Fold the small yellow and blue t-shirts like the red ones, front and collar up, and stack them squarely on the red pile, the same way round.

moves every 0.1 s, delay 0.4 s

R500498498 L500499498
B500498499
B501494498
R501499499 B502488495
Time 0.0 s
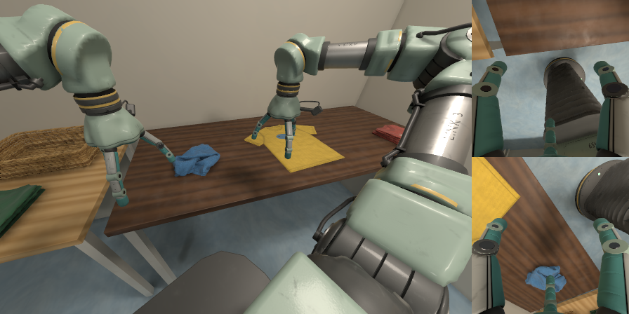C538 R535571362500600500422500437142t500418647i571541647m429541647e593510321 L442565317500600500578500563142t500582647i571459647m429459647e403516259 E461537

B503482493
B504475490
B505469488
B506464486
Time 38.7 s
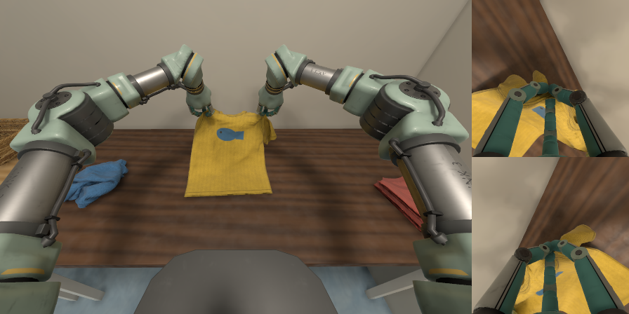C541 R531569405500581558500558419000t500498646i506505648m492503648e576530316 L467569404500581559500441581003t500504648i509494647m488493647e422535317 E500540

R500465501508500500500 L500465501509500500500
R500465501508500500500 L499465501508500500500
R500465501509500500500 L500465501508500500500
R500465501508500500500 L500465501508500500500i463522464
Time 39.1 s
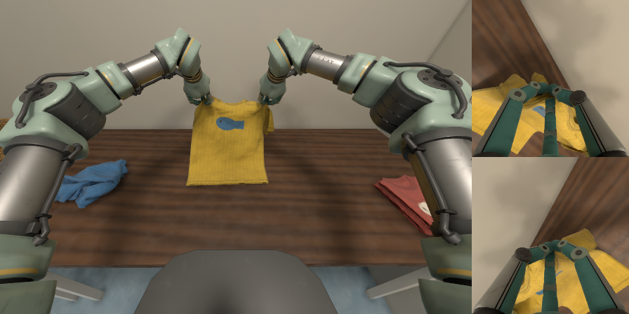C541 R531557406500574567500567426000t500498646i506505648m492503648e578525314 L467557405500574567500433574003t500504648i509494647m488493647e421531315 E500540

R500465501508500500500 L500465501508500500500
R500465501508500500500 L500465501508500500500
R500465501508500500500 L500465501508500500500
R500465501509500500500 L500465501508500500500
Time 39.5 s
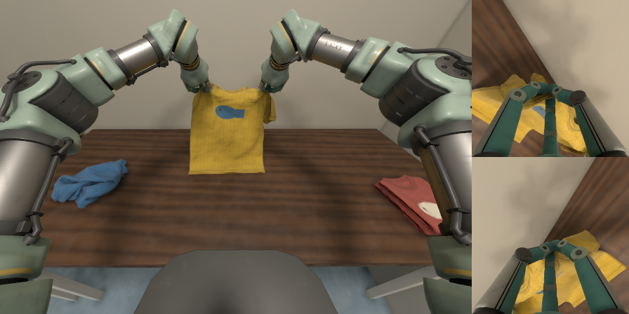C541 R531547406500569573500573431000t500498646i506505648m492503648e578522313 L467547406500568573500427568003t500504648i509494647m488493646e421527314 E500540

R500465501508500500500m540478459 L500464501509500500500
R500465501508500500500 L500465501509500500500
R500466502508500500500 L500466501508500500500
R500469502508500500500 L500469501507500500500
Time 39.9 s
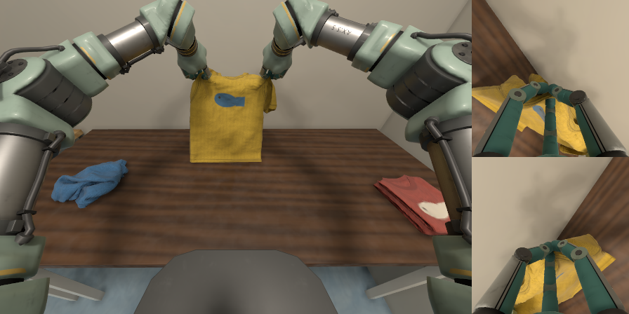C541 R531534408500561580500580439000t500498646i506505648m493503648e577517310 L467533408500560580500420560003t500504648i509494647m488493646e422522313 E500540

R500472501507500500500 L500473501506500500500
R500479500505500500500 L500479500505500500500
R500485500504500500500 L500484499504500500500
R500491499 L500490499
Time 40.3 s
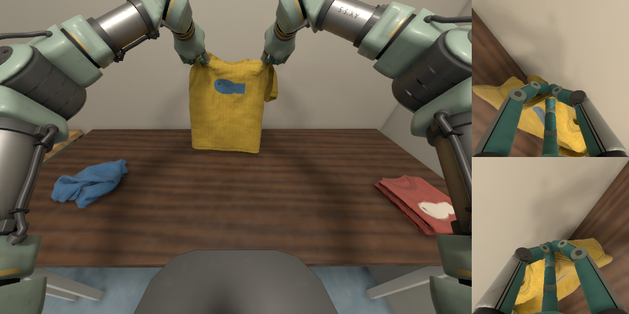C541 R531523409501554584500584446000t500498646i506505648m493503648e576514309 L467523409500553585500415553003t500504648i509494647m488493646e422519312 E500540

hold
hold
L500499498
hold
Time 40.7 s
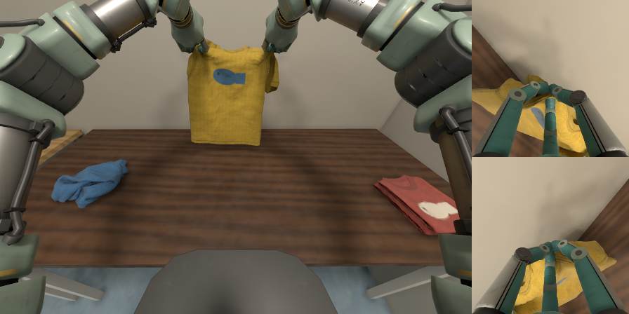C541 R531515410501548588500588452000t500498646i506505648m493503648e575512308 L467515409500547588500412547003t500504648i509494647m488493646e424516311 E500540

hold
hold
hold
hold
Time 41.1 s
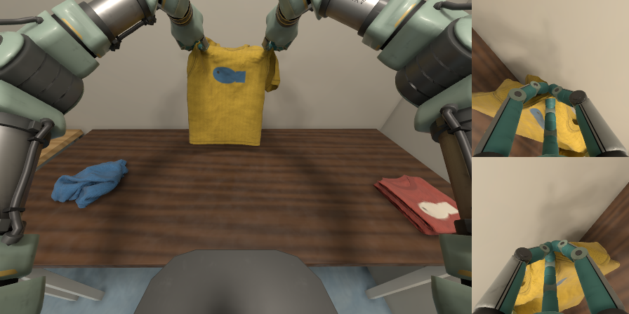C541 R531515410500547588500588453000t500498646i506505648m493503648e575512308 L467514410500547588500412547003t500504648i509494647m488493646e424516311 E500540

hold
hold
hold
hold
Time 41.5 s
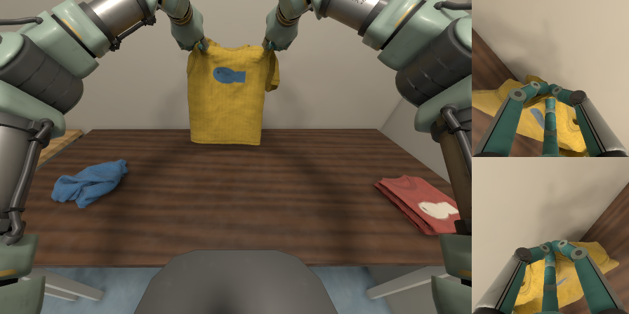C541 R531515410500547588500588453000t500498646i506505648m493503648e575512308 L467514410500547588500412547003t500504648i509494647m488493646e424516311 E500540

hold
hold
hold
hold
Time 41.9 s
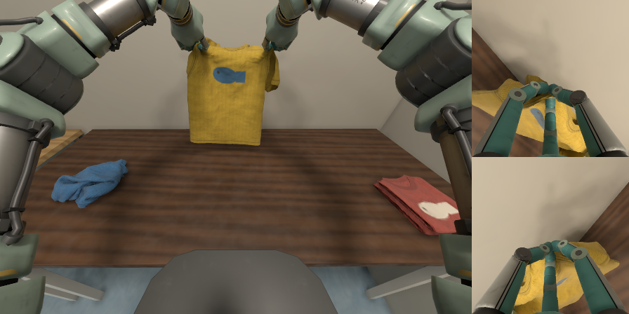C541 R531515410500547588500588453000t500498646i506505648m493503648e575512308 L467514410500547588500412547003t500504648i509494647m488493646e424516311 E500540

hold
hold
hold
hold
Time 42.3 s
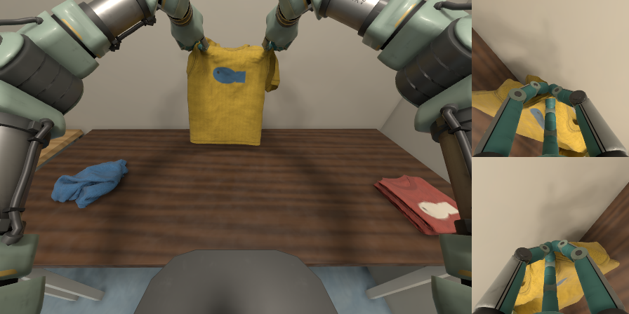C541 R531515410500547588500588453000t500498646i506505648m493503648e575512308 L467514410500547588500412547003t500504648i509494647m488493646e424516311 E500540

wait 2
R500501495499500500500 L500502495499500500500
R500504490497500500500 L500507490498500500500
R500509484497500500500 L500513484497500500500
R500513480497500500500 L500518480497500500500
R501517476496500500500 L500522476496500500500
R501519474495500500500 L500524475495500500500
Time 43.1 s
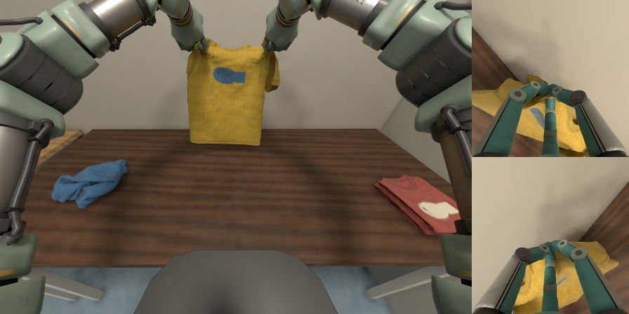C541 R531515409500548588500588452000t500498646i506505648m493503648e576512308 L467515408500548588500412548003t500504648i509494647m488493646e423517310 E500540

R501521472493500500500 L500525473493500500500
R500522472493500500500 L500524472493500500500
R500523471493500500500 L500524471493500500500
R499523471493500500500 L500523472493500500500
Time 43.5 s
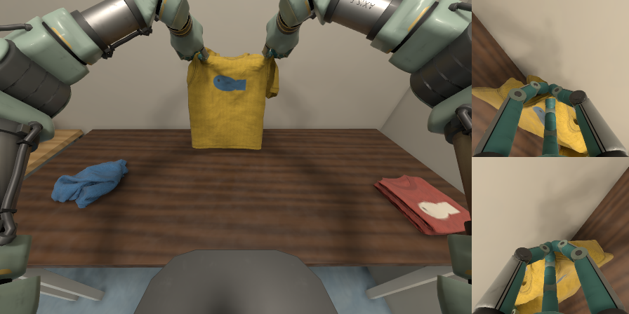C541 R531521402500552585499585448000t500498646i506505648m493503648e581512306 L467523401500552586500414552003t500504648i509494647m488493646e417518309 E500540

R500523471493500500500 L499523472493500500500
R500524471494500500500 L499523472494500500500
R501524471494500500500 L500523472495500500500
R500524471495500500500 L500522472495500500500
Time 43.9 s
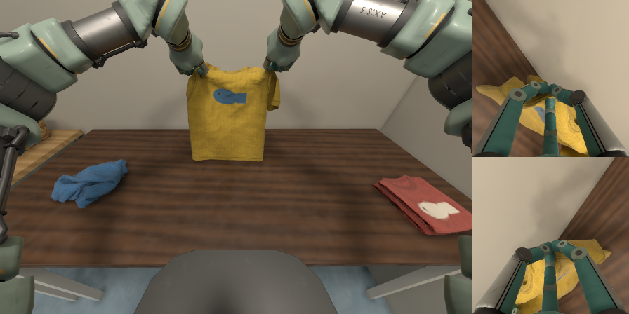C541 R531530392500559581499581441000t500498646i506505648m493503648e587512304 L467532392500558581500419558003t500504648i509494647m488493646e411519308 E500540

R500523471495500500500 L500522472495500500500
R500524471495500500500 L500522472494500500500
R500524471494500500500 L500523472494500500500
R500524471494500500500 L500523472494500500500
